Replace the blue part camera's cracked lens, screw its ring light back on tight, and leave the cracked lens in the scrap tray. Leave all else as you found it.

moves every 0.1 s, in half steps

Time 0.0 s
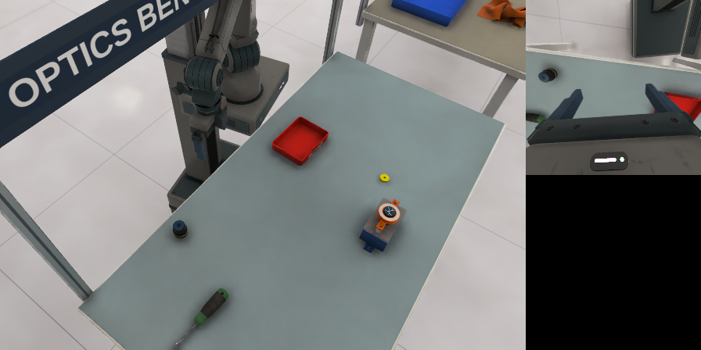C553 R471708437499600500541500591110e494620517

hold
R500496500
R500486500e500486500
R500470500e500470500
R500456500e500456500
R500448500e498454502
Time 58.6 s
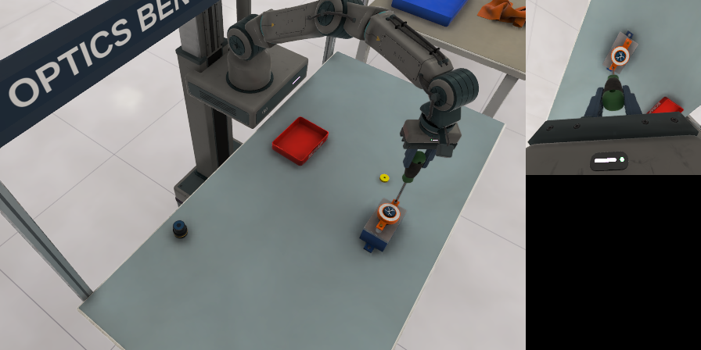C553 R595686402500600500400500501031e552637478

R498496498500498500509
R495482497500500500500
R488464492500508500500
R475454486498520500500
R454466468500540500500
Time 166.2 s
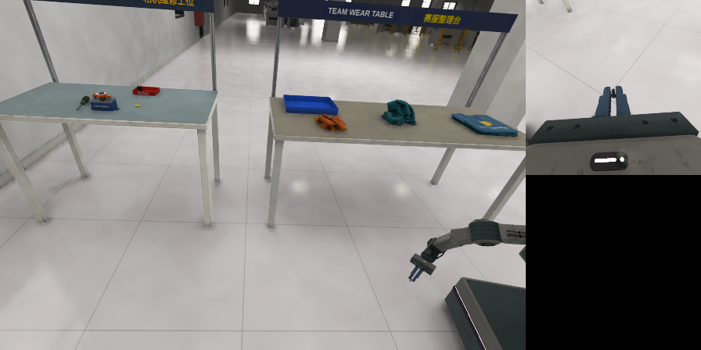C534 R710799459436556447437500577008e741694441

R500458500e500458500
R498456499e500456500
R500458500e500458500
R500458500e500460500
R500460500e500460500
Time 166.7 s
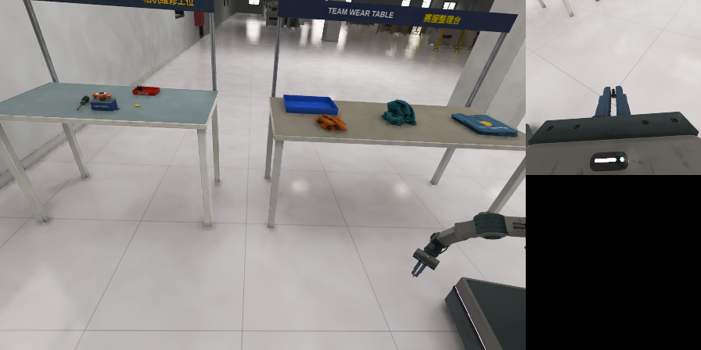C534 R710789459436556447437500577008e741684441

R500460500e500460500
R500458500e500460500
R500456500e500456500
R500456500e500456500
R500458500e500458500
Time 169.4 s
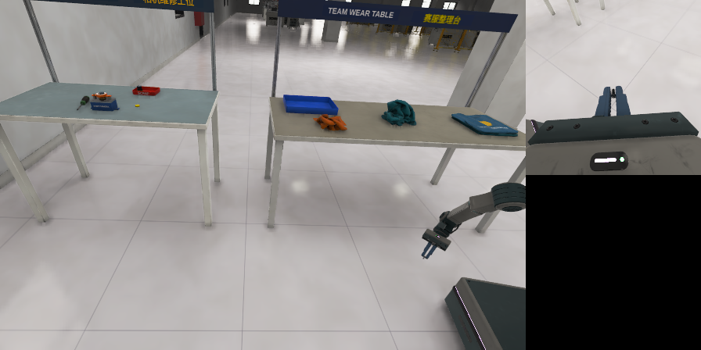C534 R709754458440558446433500574008e740647442

R494462499505488494500e493446510
R493452501506486492500e493436510
R495444502509482491500e494428508
R496436503512478490500e496416507
R499430502512476490500
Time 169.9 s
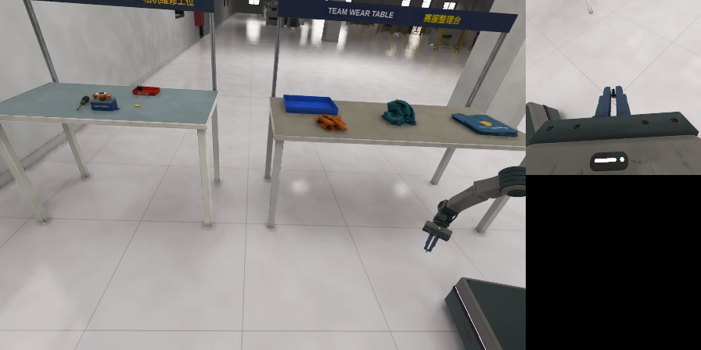C534 R708741459452566442423500564008e739631444

R503420504512472490500e504404504
R507414504514468489500e511394505
R515406510519464489500e519384507
R522400509521458490500e521388495
R528394512521454490500e527390491
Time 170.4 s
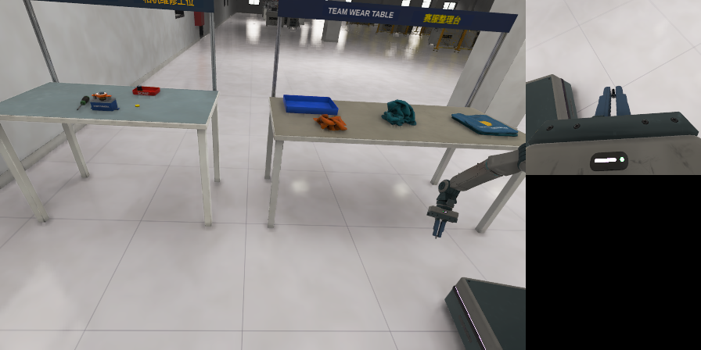C534 R712718461476578442407499538008e741605444

R534392517522450491500e533390488
R543390522526448493500e541390485
R550390525527444496500e550390485
R555392528528440498500e559392485
R560394532527438500500e564396488
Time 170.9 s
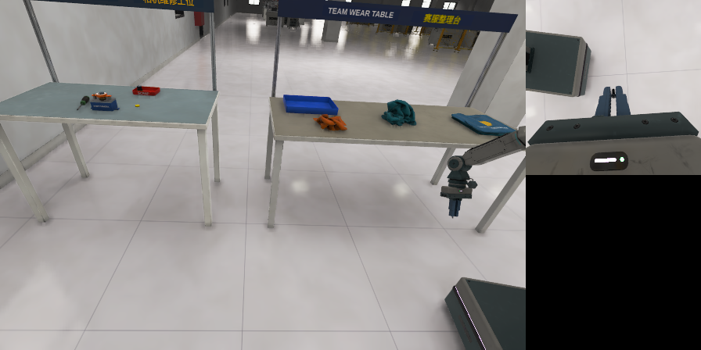C534 R723691467503591458400500492008e753577441

R563398536525436504500e572402489
R561404540524438505500e580408493
R561410540522440509500e586416494
R558414540520442510500e591422497
R558418540517444511500e592430499
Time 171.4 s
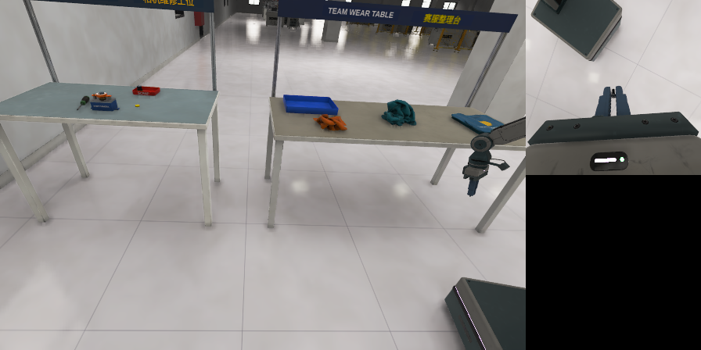C534 R738668476513597481418500443008e773554439

R554422540517448511500e593438498
R552424539514452512500e594446496
R548428538512456513500e588456495
R544434533508460511500e580464493
R537444528508466511500e568470489
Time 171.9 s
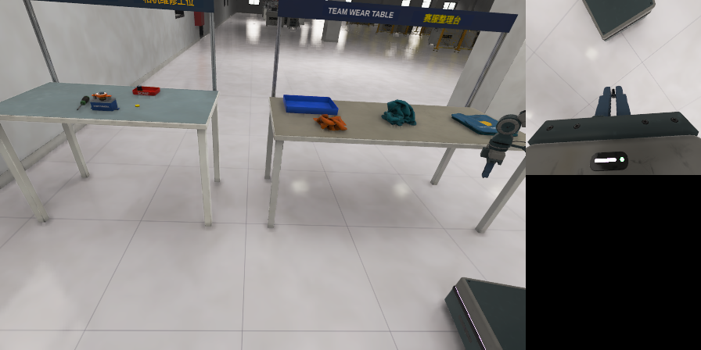C534 R750650486507600496446500416008e796541438

R533452523506472510500e555478488
R527456522504476509500e545482487
R522462518504480506500e537488489
R518468513502484505500
R515476510501488503500
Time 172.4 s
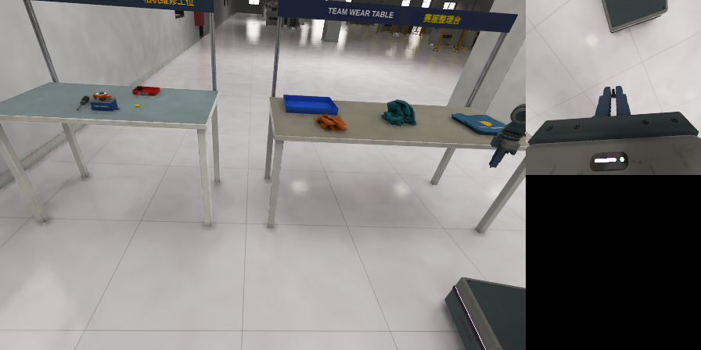C534 R757640490501600500463500407008e807537435

R510484507501492503500
hold
R502498501
hold
hold
R500496500
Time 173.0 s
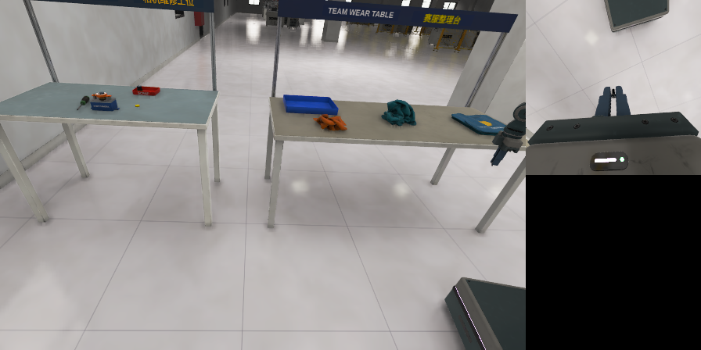C534 R758638491500600500465500406008e809536434

R500484500e501484503
R500468500e501466503
R500452500e502454501
R500444500e502454496
R500446500e502454496
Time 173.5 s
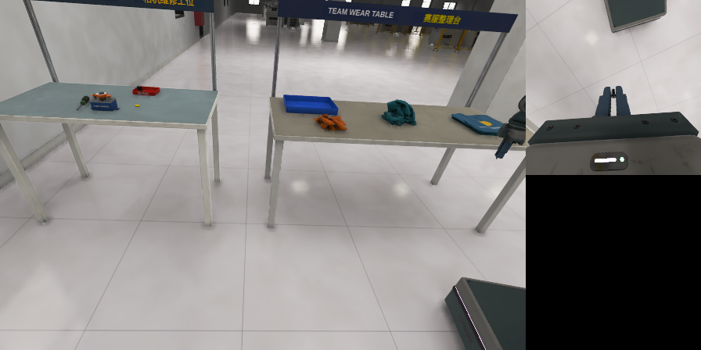C534 R757628491500600500465500406008e809529434

R500450500e500454500
R500456500e499454502
R500464500e496456504
R500482500e495470506
hold
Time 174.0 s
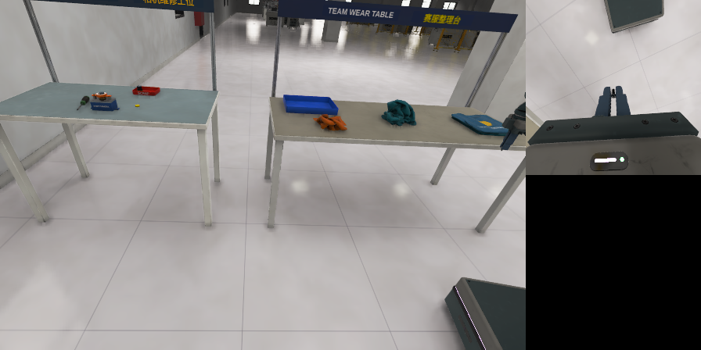C534 R757620491500600500465500406008e809518434

hold
hold
hold
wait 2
B504500500
B509500501
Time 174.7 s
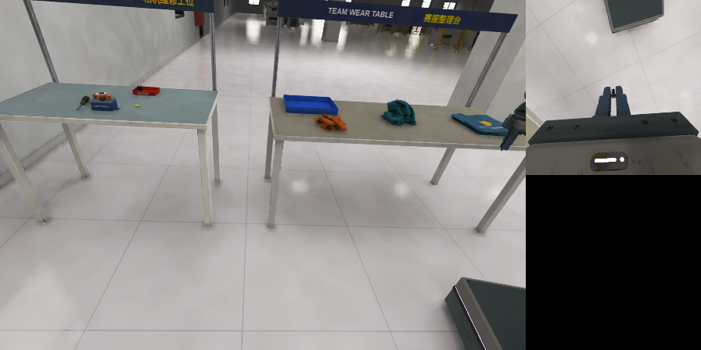C534 R757620491500600500465500406008e808518434

B515500502
B521500504
B527500505
B532500505
B537500505
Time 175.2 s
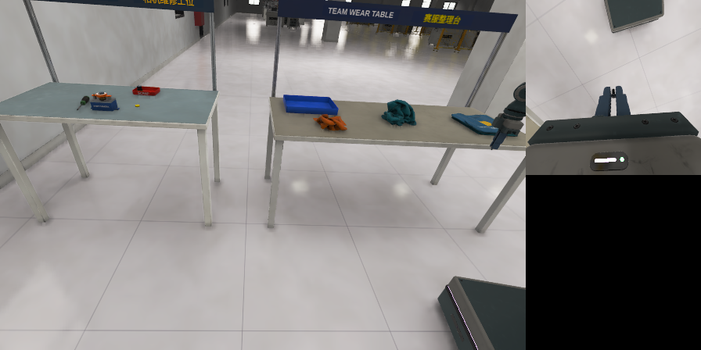C534 R745620492500600500466500406008e797518436

B542500506
B547500508
B551501508
B556501508
B560501508
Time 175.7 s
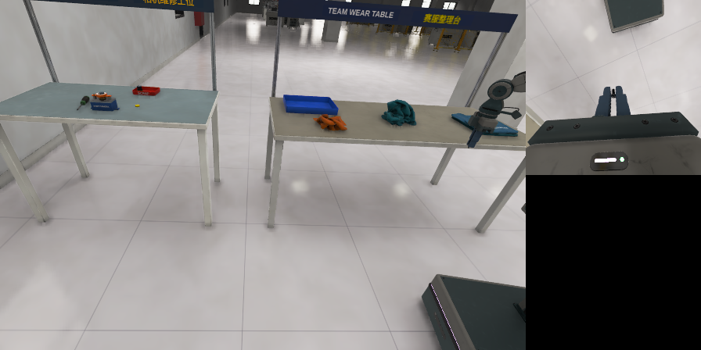C534 R720620494500600500468500405008e773518439

B564500507
B567501509
B570501510
B572501511
B575501508
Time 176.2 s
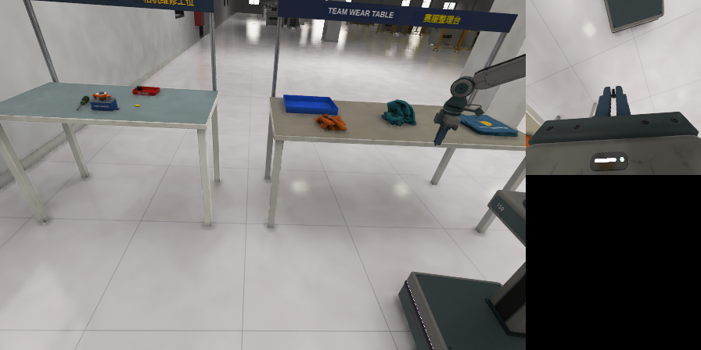C534 R684620495500600500471500404008e739518442

B577501510
B579501511
B580501510
B581501510
B581501511
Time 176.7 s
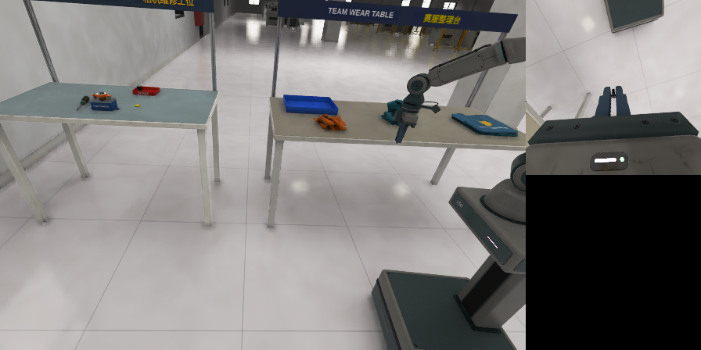C534 R642620496500600500475500403008e699518445

B581501511
B580501511
B580501511
B578501511
B577501510
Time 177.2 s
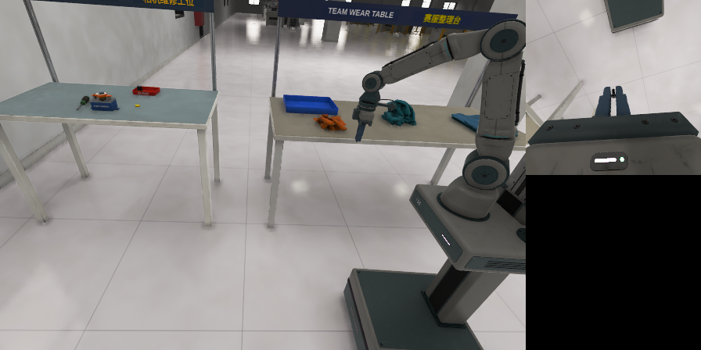C534 R599620495500600500479500402008e658518446

B574500509
B572500509
B569500510
B567501512
B563501510
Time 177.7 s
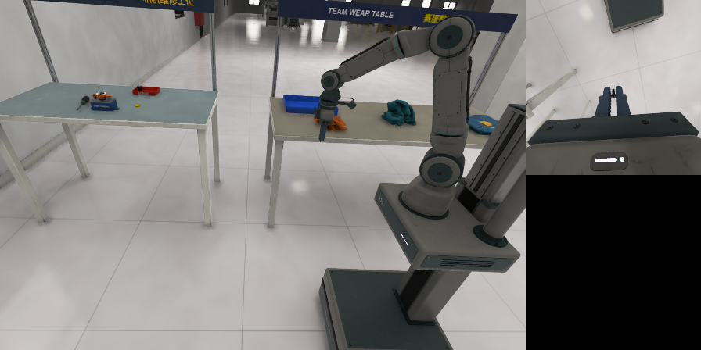C534 R561620492500600500482500402008e621518446

B559500508
B554500506
B550500507
B546500508
B541500506
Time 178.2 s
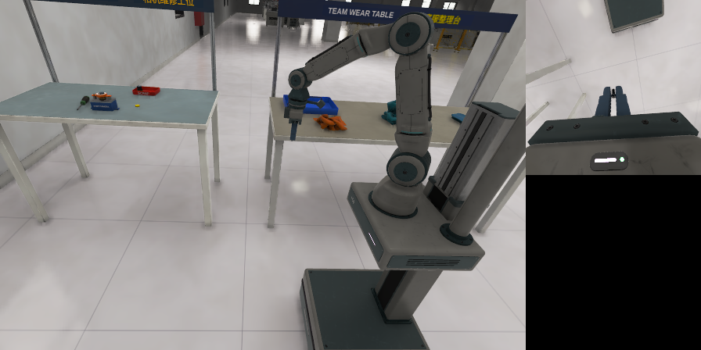C534 R532620489500600500485500401008e594518445

B536500505
B530500505
B525500504
B519500503
B514500502
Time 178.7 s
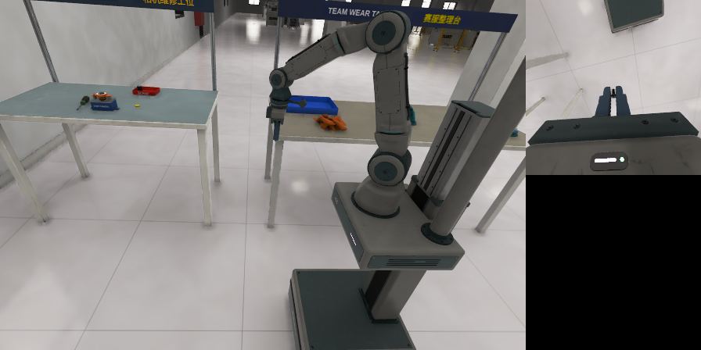C534 R516620488500600500486500401008e579518444

B508500501
B504500501
B504500500
B509500499
B515500499
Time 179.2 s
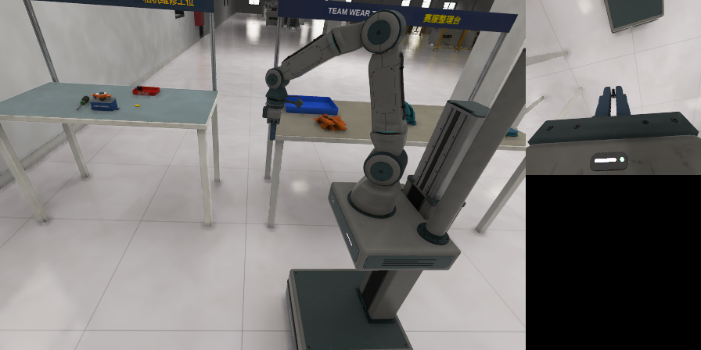C534 R513620487500600500486500401008e575518443

B522500498
B527500498
B533500497
B538500497
B543500497
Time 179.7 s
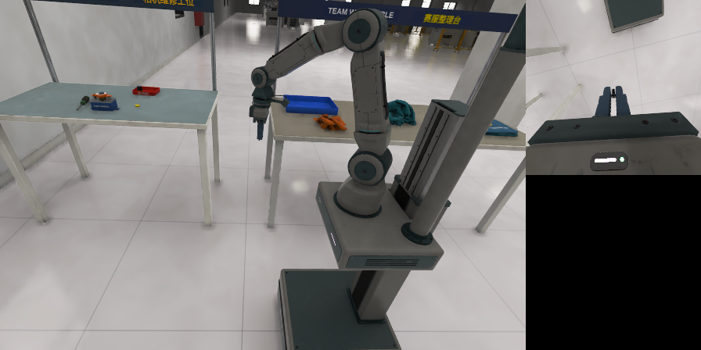C534 R499620487500600500486500401008e561518443

B548500497
B552500497
B557500496
B561500496
B565500496
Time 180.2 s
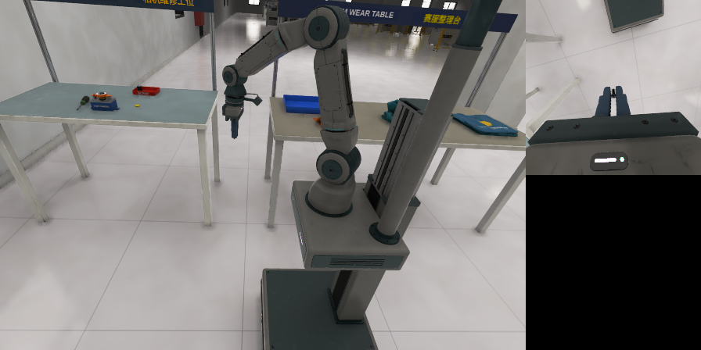C534 R473620488500600500485500401008e535518443

B568500496
B571500495
B573500495
B576500495
B578500495
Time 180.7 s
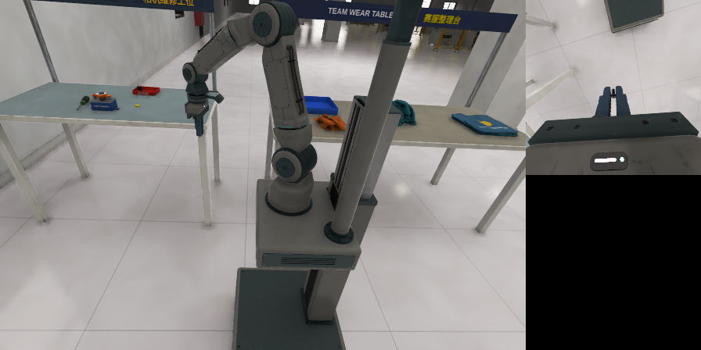C534 R438620489500600500483500401008e499518443

B579499495
B580499495
B581500496
B581500497
B580500496
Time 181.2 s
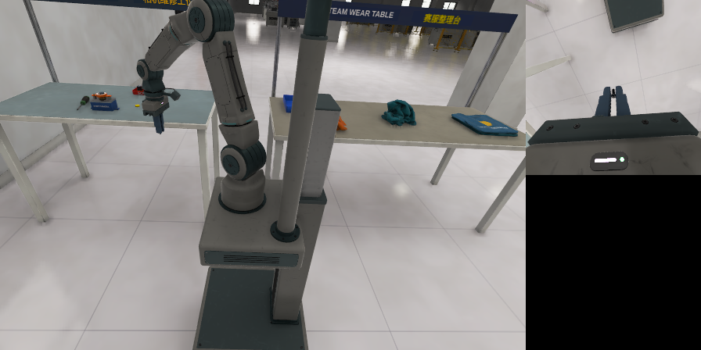C534 R399620490500600500482500402008e459518444

B579499495
B579500496
B577500496
B575500496
B572499495
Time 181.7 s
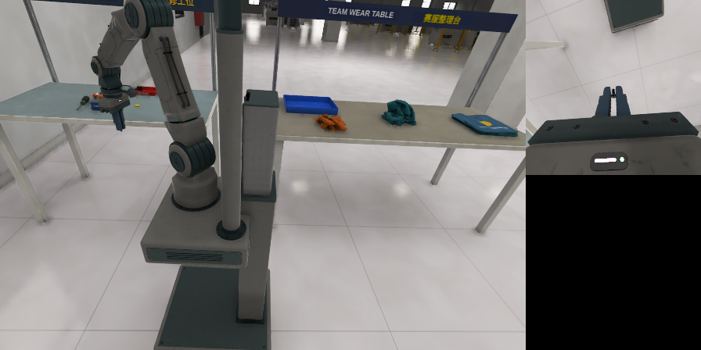C534 R361620493500600500480500402008e421518445

B570499495
B567500497
B563500498
B559500498
B555500496
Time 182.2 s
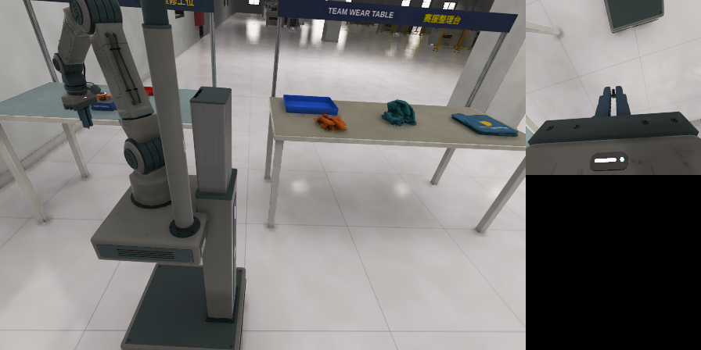C534 R329620495500600500479500402008e388518447

B551500497
B546500497
B541500497
B535500497
B530500498
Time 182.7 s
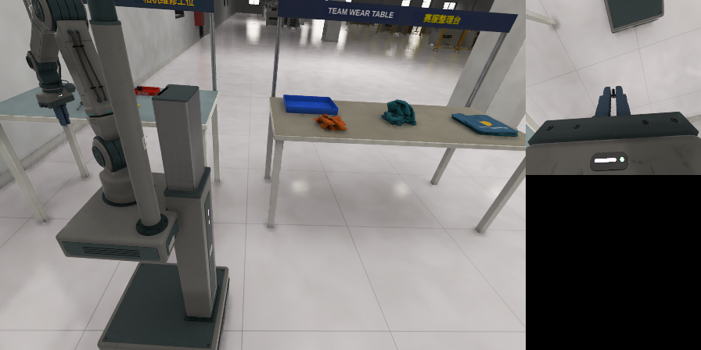C534 R307620497500600500478500402008e366518448

B524500499
B519500499
B513500499
B507500500
hold
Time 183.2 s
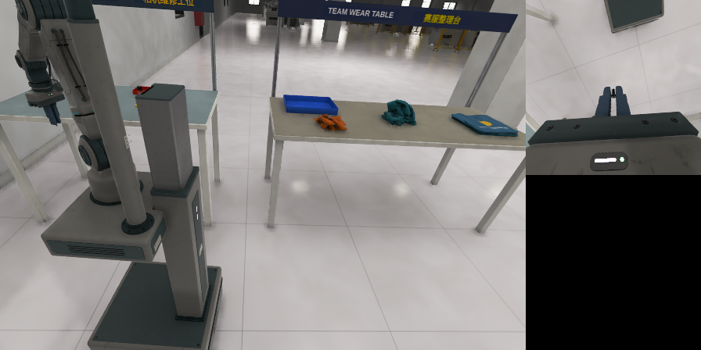C534 R298620498500600500478500403008e357518449

hold
B501500500
B505500496
B514500489
B525500480
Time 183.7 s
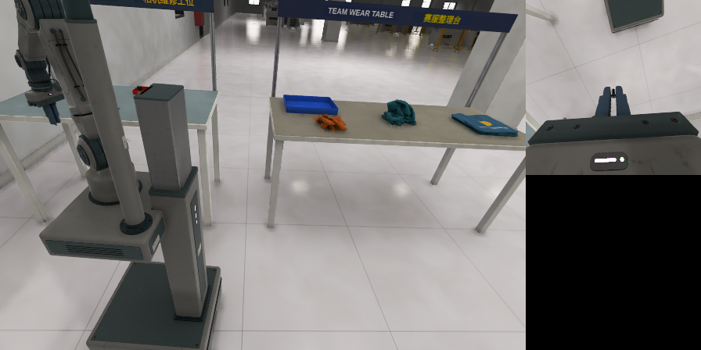C534 R297620499500600500477500403008e355518449

B536499471
R497502501 B545498464
B554498458
B561497455
R499500502 B567497451
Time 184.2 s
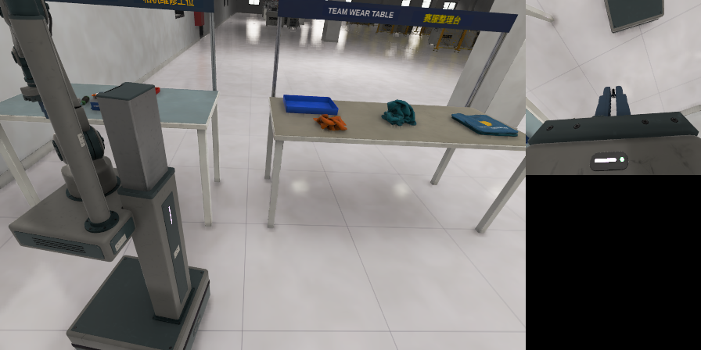C534 R284620513500600500465500406008e335518456

B570496446
B573496446
B574496444
B574496446
B571496447
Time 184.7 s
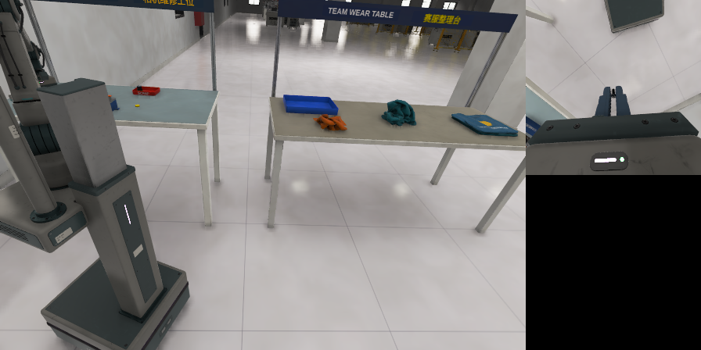C534 R266620538500600500447500415008e305518473

B567497449
B562497454
B556498459
R500500500 B547498464
B538499472
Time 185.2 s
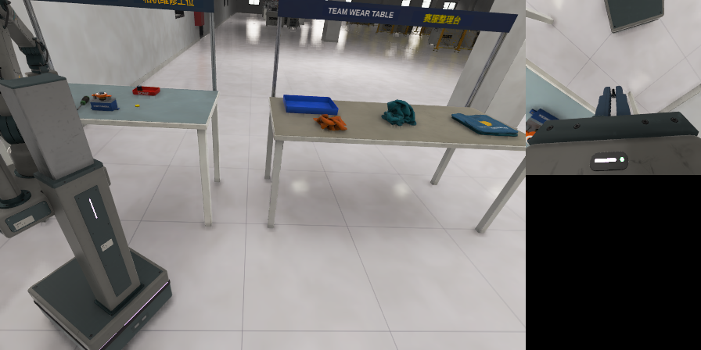C534 R255620561500600500435500424008e283518490

B528499479
B518499488
R499500497 B508499494
B506499493
B513499484
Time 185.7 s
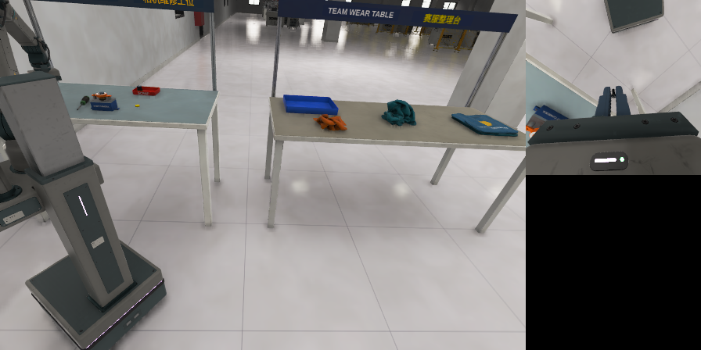C534 R252620568500600500431500427008e277518496

B526499471
R498502504 B537498460
B546498453
R502500501 B554497444
R501500503 B561496437
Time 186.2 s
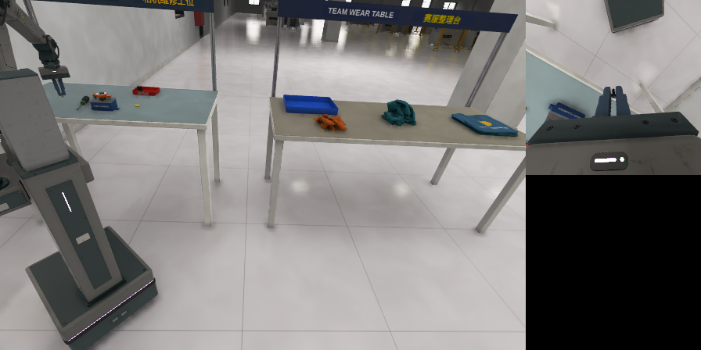C534 R254620585500600500422500438008e268518510

B567495429
B570495425
R502500501 B573495424
B573494422
B573494422
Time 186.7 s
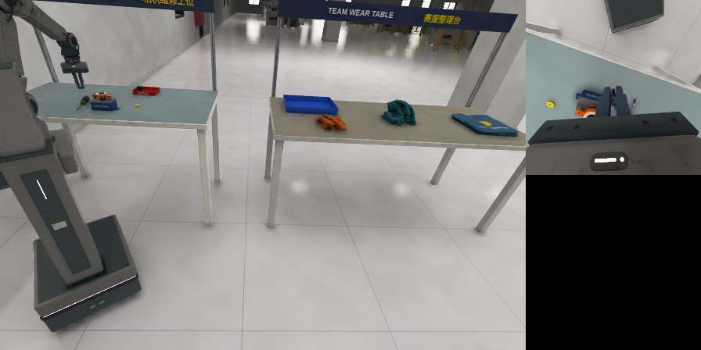C534 R262620616500600500408500461008e256518540

B570495424
B567495430
B561496435
B555496441
B546497452
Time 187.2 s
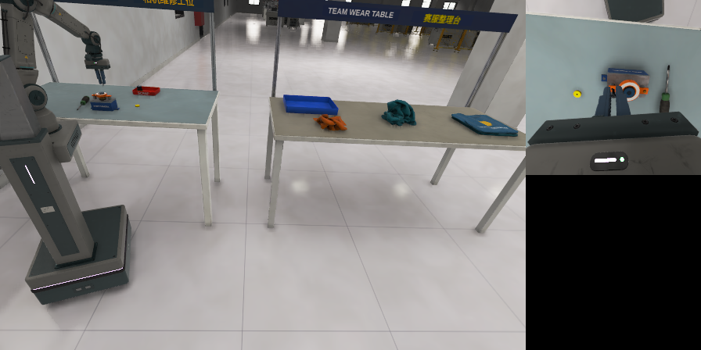C534 R276620643500600500401500485008e252518570

B538498461
B527498474
R498498499 B517499486
R496498498
hold
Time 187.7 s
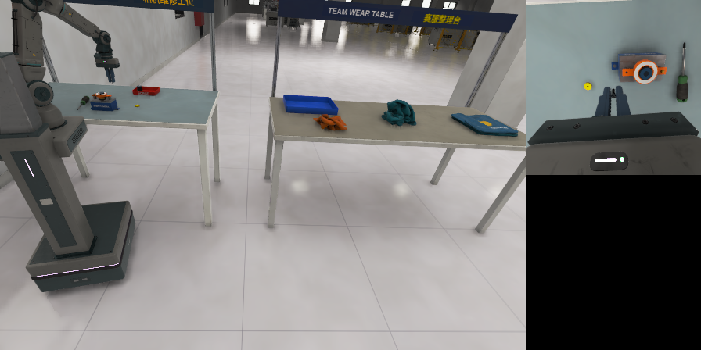C534 R283620652500600500400500494008e252518582

hold
hold
hold
hold
hold
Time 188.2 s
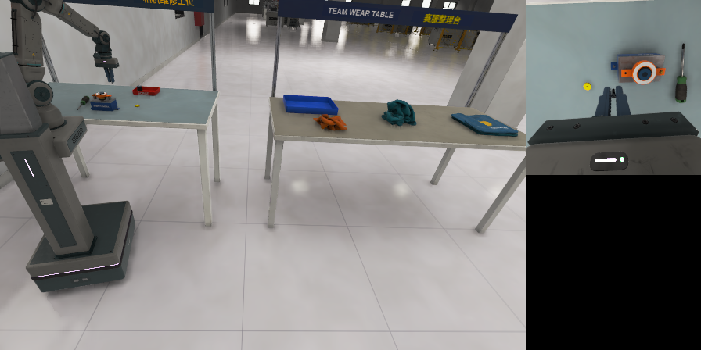C534 R283620651500600500400500493008e252518581

hold
hold
hold
R500502500502494501500
R500502500504488500500
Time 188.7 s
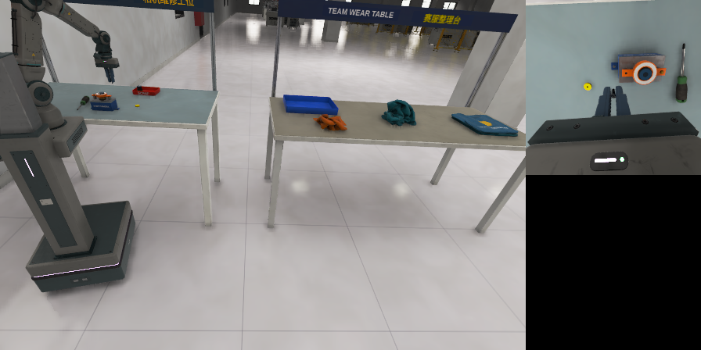C534 R283620651500600500400500492008e252518581

R497504501506478501500
R496506500508470502500
R496510503510466503500
R496510500510464503500
R496510500512462504500
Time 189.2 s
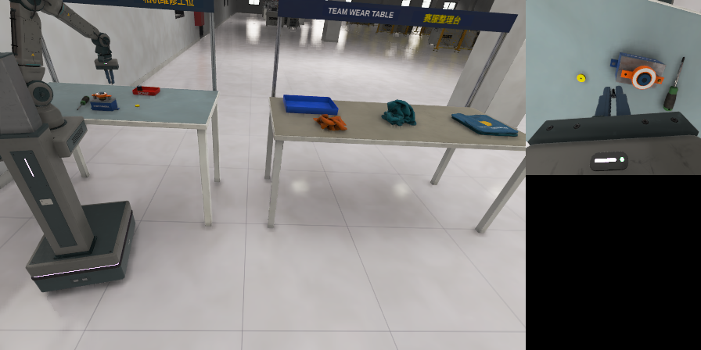C534 R282622652497600507405500468008e253517579

R495508502512462504500
R495510502511462505500
R495508502509462504500
R494510499508462506500
R494508499510462507500
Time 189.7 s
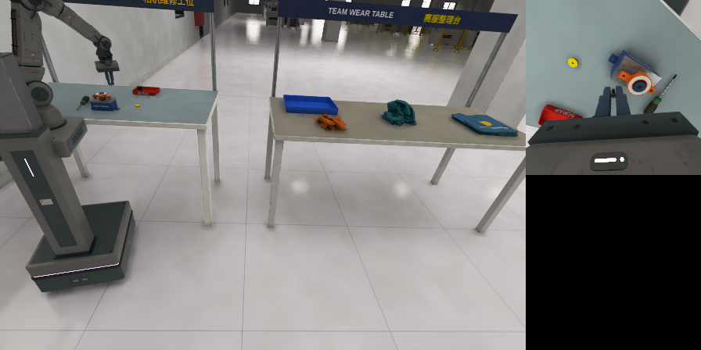C534 R281624652490599513421500439008e255517579

R494510499509464509500
R494510499507462508500
R492510498507462508500
R494508499507462508500
R492508498506462510500
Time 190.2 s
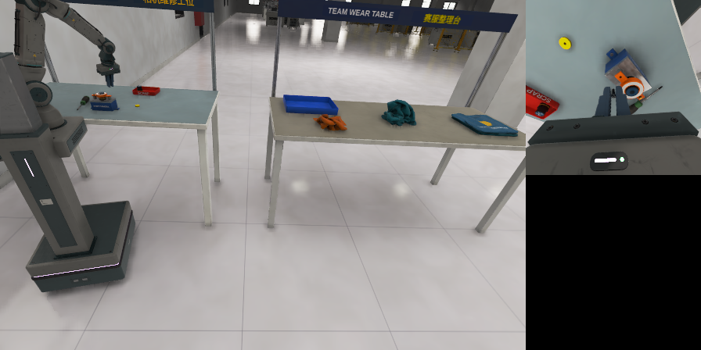C534 R279627652478597515445500416008e259518580

R493508496506462510500
R495508497504462509500
R493508496504462511500
R493510496504462511500
R493510496504464511500
